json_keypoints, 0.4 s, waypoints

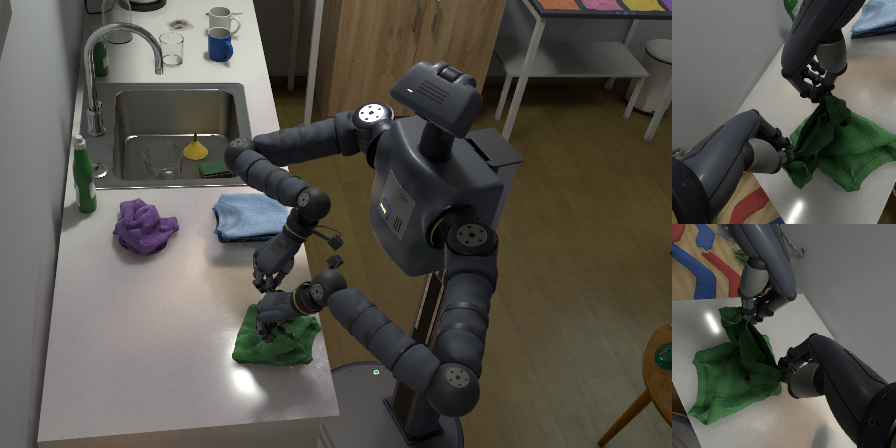R 407 10 127, 0 0 -100, 96 27 0, 0, tips 12 53 118, 22 57 126, 2 59 126, -13 49 121, -28 51 110. L 447 122 127, 0 0 -100, -72 69 0, 0, tips 16 -41 125, 22 -52 126, 4 -46 125, -13 -47 122, -27 -49 109. Base. Camera 917 1126 1434, -37 -65 -66, -91 41 11
{"right": {"points": [407.1, 9.9, 247.1, 397.7, 7.0, 127.1, 416.9, 12.5, 127.1], "thumb": [11.6, 52.7, 118.3], "index": [22.5, 57.1, 126.2], "middle": [1.8, 58.6, 126.2], "ring": [-12.6, 49.0, 121.5], "little": [-28.0, 51.0, 109.6]}, "left": {"points": [446.8, 122.2, 247.2, 439.7, 128.9, 127.2, 454.1, 115.0, 127.2], "thumb": [16.2, -40.6, 124.7], "index": [21.8, -52.3, 126.3], "middle": [3.5, -45.8, 124.7], "ring": [-12.6, -47.2, 121.9], "little": [-27.3, -48.8, 109.4]}, "base": [0.0, 0.0, 0.000]}

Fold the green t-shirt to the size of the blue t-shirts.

{"right": {"points": [442.1, 0.3, 272.2, 432.3, -2.7, 152.2, 452.1, 3.0, 152.3], "thumb": [20.8, 78.7, 101.2], "index": [19.1, 30.3, 112.9], "middle": [4.5, 43.0, 118.8], "ring": [-12.6, 48.9, 121.5]}, "left": {"points": [486.2, 112.3, 273.0, 479.3, 119.0, 152.9, 493.7, 105.1, 153.0], "thumb": [21.5, -84.5, 97.1], "index": [18.2, -24.3, 111.3], "middle": [5.7, -34.6, 117.7], "ring": [-12.5, -46.6, 121.1], "little": [-27.1, -49.1, 109.4]}, "base": [-0.1, 0.0, 0.000]}
